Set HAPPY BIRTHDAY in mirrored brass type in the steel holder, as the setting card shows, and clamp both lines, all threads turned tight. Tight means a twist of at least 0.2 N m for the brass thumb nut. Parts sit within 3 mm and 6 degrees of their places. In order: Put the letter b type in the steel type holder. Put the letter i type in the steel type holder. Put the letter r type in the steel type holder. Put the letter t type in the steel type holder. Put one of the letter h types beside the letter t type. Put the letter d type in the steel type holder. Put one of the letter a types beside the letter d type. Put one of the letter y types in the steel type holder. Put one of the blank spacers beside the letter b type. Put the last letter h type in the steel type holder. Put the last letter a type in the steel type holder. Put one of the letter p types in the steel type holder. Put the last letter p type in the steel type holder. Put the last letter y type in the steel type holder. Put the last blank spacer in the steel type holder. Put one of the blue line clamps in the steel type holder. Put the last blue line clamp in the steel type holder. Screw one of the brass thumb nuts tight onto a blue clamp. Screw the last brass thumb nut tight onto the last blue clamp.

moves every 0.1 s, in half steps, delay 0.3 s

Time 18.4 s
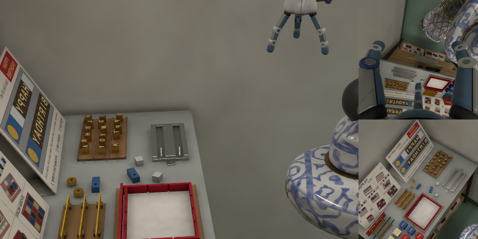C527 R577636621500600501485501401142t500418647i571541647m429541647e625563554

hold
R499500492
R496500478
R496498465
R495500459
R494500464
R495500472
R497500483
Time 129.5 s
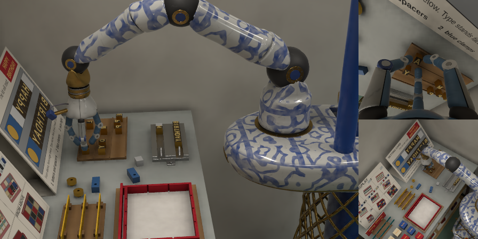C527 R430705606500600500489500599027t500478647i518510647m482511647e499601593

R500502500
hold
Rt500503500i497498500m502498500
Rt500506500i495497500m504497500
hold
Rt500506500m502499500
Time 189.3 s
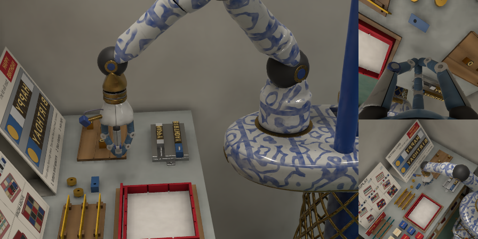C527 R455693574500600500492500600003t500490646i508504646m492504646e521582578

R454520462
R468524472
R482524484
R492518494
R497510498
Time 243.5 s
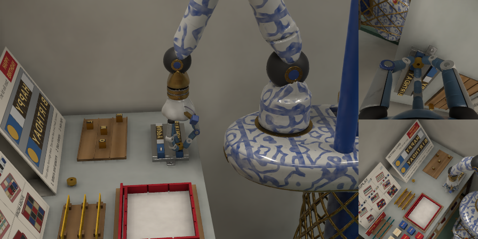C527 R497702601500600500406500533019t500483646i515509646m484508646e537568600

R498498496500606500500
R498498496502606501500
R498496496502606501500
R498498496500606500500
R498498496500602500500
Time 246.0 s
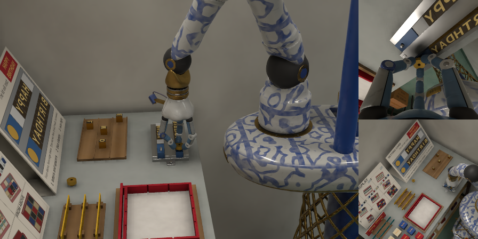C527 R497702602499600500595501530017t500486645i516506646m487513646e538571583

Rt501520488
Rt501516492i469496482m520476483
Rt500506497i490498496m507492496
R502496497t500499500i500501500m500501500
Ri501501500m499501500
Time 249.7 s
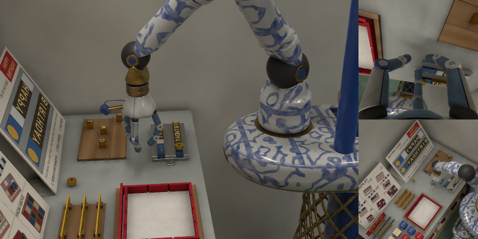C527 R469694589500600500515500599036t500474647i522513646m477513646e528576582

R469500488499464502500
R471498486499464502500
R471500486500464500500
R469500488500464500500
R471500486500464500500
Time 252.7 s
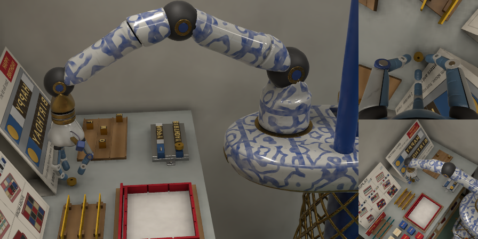C527 R426703568500600500400500494036t500474647i522513646m477513646e498607584

hold
R500508500
R500518500
R500522500
R501520498
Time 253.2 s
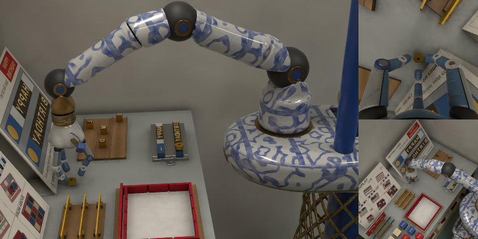C527 R426705568500600500400500494036t500474647i522513646m477513646e498607584

R500516500
R500512500
R500506500
hold
Rt500503500i498499500m502499500
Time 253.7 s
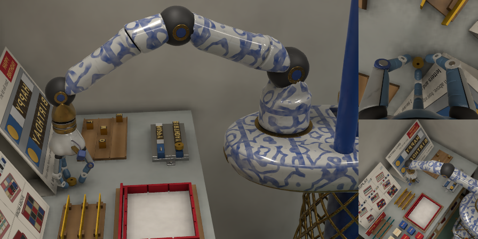C527 R425710568500600500400500494036t500474647i522513646m477513646e496610584

Rt500505500i496498500m504498500
Rt500505500
Rt500505500i496498500m504498500
Rt500505500i496497500m504498500
Rt500505500m504498500
Rt500503500i496497500m504497500
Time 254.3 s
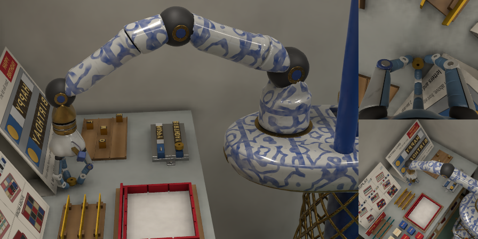C527 R426710568500600500400500494028t500479647i519511646m481511646e496610584

Rt500503499i497498499m503498499
Rt500507497i492495496m508495496
Rt500511495i487493493m512493493
Rt500511494i487492492m513492492
Rm512493493
hold
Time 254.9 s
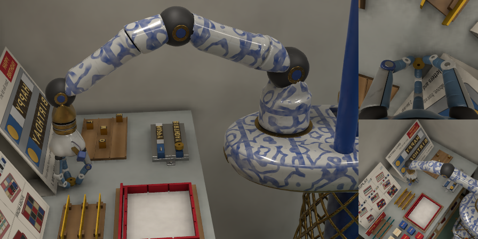C527 R426710568500600500400500494021t500483647i516509647m484510647e496610584

hold
R502484501
R502466501
R503452502
R503444502
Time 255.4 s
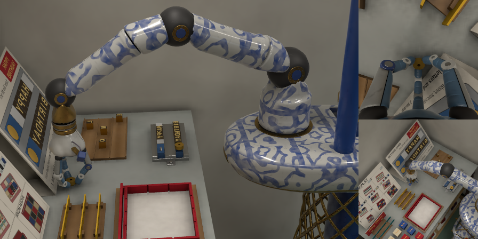C527 R426709568500600500400500494019t500484646i516509646m484509646e497609584

R511446505500496500500
R517458510500490500500
R530476517500480500500
R539490521501470498500
R544496524501466498500
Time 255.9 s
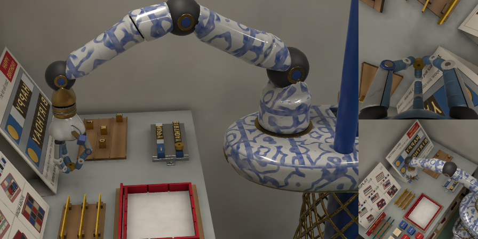C527 R427696569500600500400500492019t500484646i516509646m484509646e502600586

R546500525501466498500
R547500527501466498500
R547500527498464499500
R547500527498464499500
R547500527501466498500
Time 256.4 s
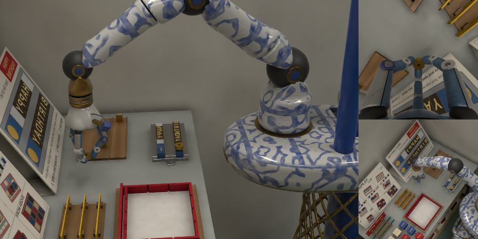C527 R440694576499600500408500460019t500484646i516509646m484509646e509589591

R547500527501466498500
R549500525501466498500
R547500527501466498500
R546500525500464497500
R547500527500464497500
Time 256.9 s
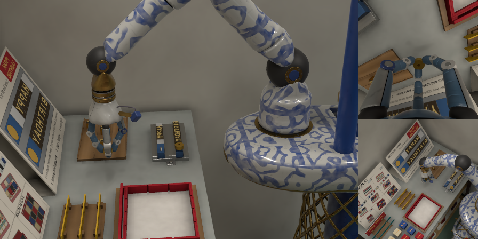C527 R453694584499600500427500431019t500484646i516509646m484509646e517581598

R547500527500466500500
R547500527500466500500
R546500525501466498500
R547502527501466498500m512494494
R549502525500466497500
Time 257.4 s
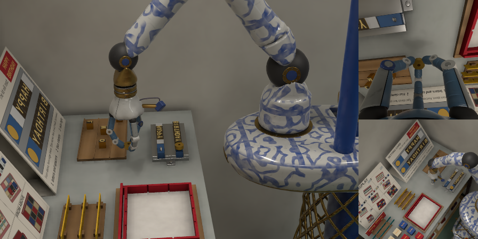C527 R465695590499600500452499412019t500484646i516509646m484509646e525575604

R549500525500468497500
R546502525501470498500
R538506522501474498500
R527510514500480500500
R514510508500488500500
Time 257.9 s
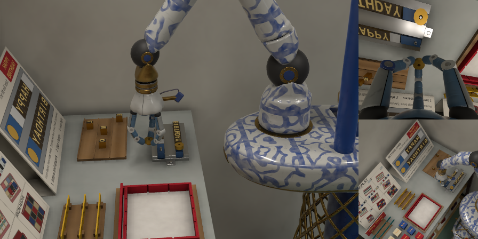C527 R480695598500600500485500401019t500484646i516509646m485510646e533570608

R505508504
R500506500
hold
hold
hold
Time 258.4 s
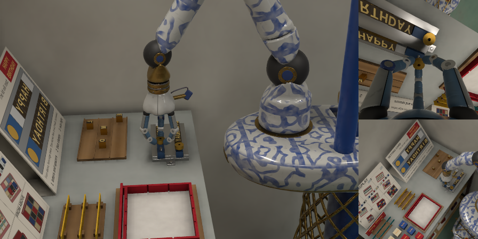C527 R484697600500600500496500400019t500484646i516509646m485510646e533570609

R502504501
R503508500
R503508500
R502508501
R502508501i486493493
R500508500
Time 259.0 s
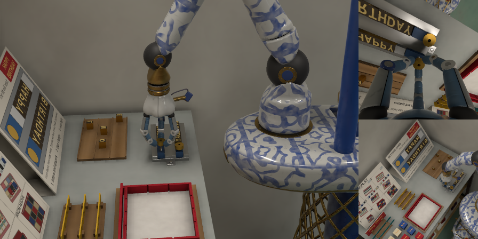C527 R484699600500600500495500400019t500484646i516509646m485510646e532571609

R500508500
R500508500
hold
hold
hold
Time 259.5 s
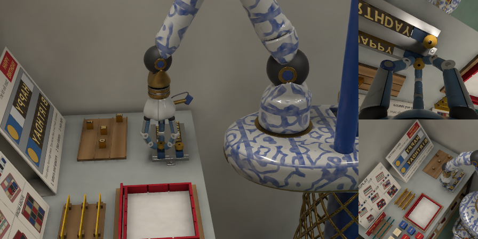C527 R484701600500600500495500400019t500484646i516509646m484509646e530572609

R503500500500544500500t501509496i487493493m511494495
R503498500500590500500
R501498498500604500500t501508496i488494494m510495495
R501498498500604500500
R502498497500602500500i489494494
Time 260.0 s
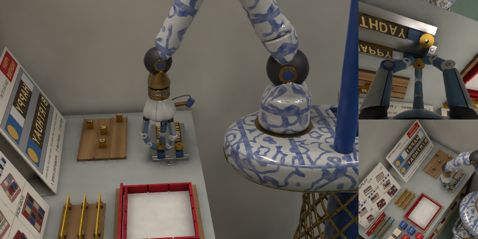C527 R484702600500600500462500407020t500484646i516509646m484510646e530572607

R501498496500602500500
R500498497500604500500
R500498497500604500500
R500498497499604502500
R498498496499604502500e503500468
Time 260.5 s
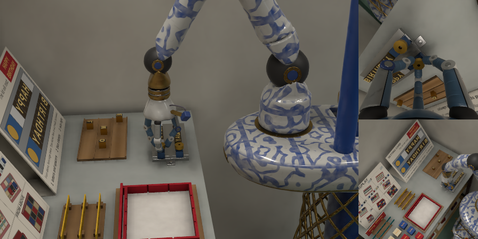C527 R484702600500600500402500482020t500483646i516509646m484510646e530572601

R498496496500602500500
R498496496500602500500t501507497i490494495
R498498496500604500500
R498496496500604500500
R498496496500604500500
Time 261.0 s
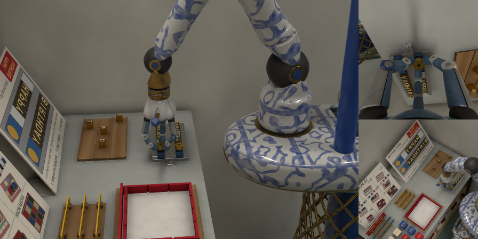C527 R484702600500600500440500580020t500484646i516510646m484510646e531572593

R498496499502604501500
R498496499502604501500
R498496499500602500500
R498496499500602500500
R500498497500604500500t500505498i490495495m507494496
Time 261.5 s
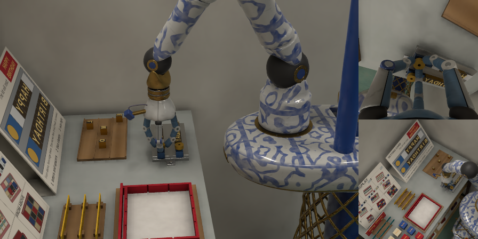C527 R484702600500600500526500597020t500484646i516510646m484511646e531574585

R500496497500604500500t500502499i496499498m502498499
R500496497500588500500t500499500i499500500m499500500
R501498498500516500500t500499500i500501500m498501501
R504498501500438500500t500498500i499501499m497502500
R503498502500402500500t500497500i500501499m497502500
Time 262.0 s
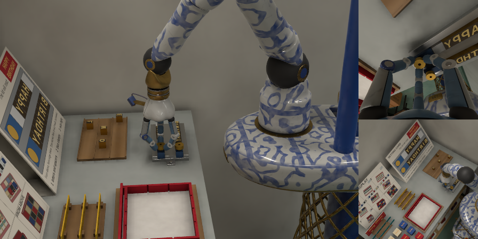C527 R484701600500600500594500535022t500484646i520510647m485511646e531576577

R500498503500398500500t500497500i501501499
R499500502500398500500
R499500502500398500500
R500498500500398500500t500498500i499500500m499500500
R500498500500400500500t500498500i499500500m498499500
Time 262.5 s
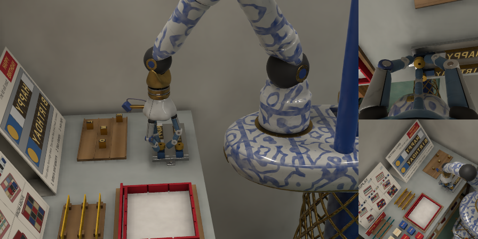C527 R484701600500600500539500592028t500480646i520512646m482513646e531574584

R499500502500400500500t500498500
R499500502500400500500
R500498500500400500500m499500501
R500498500500398500500
R500500500498398499500t500499500
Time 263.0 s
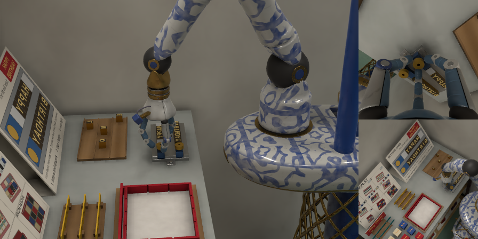C527 R484701600500600501445500584030t500477646i520512646m480512646e531572592

R500500500498400499500
R500500500500400500500
R502500501500400500500
R502498501500398500500
R500498500500398500500
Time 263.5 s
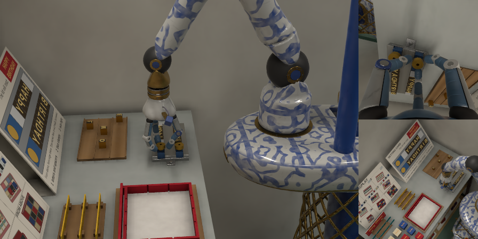C527 R484701600500600500400500501031t500476646i520512646m479512647e531571599

R500500500501400498500
R500500500501400498500
R499500502498398499500
R502500501498400499500
R502500501500400500500
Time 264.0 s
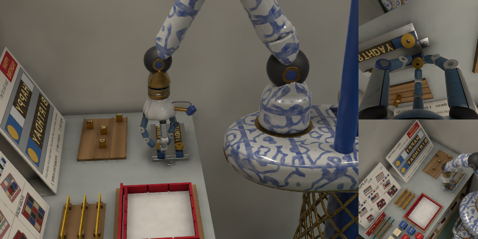C527 R484701600500600500444500417031t500476646i520512646m479512647e531571605

R500498500500398500500
R500498500500398500500
R500500503501400498500
R502500501501400498500
R500500500498400499500t500502501i499499501m503498500
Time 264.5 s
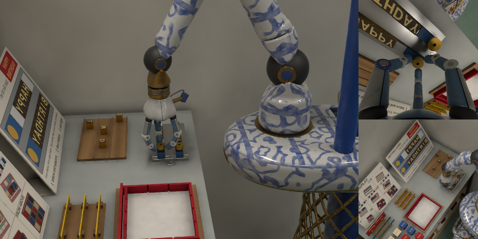C527 R484701600500600500547500412031t500476646i520512646m479512647e531572612

R500500500498398499500t500504501i497498501m505497500
R499500502500406500500t500505500i496497500
R502500501500444500500t500506500i495497500m505497500
R502500501500482500500t500506500i495497500m501500500
Rt500501499i499499499m503499499
